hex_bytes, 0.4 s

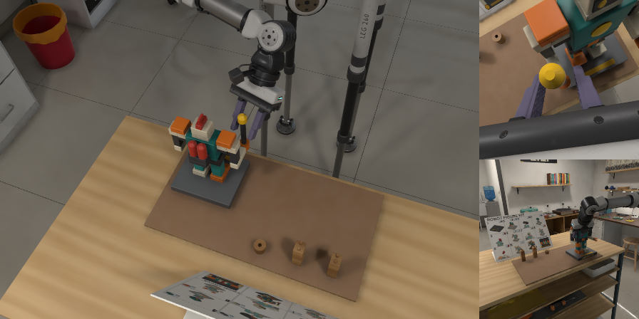R -32 854 668, -35 82 -45, -80 0 61, 38. Base. Camera 1025, -4 82 56, 100 5 0

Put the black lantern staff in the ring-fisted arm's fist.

8027FE726800800800A6F800800800
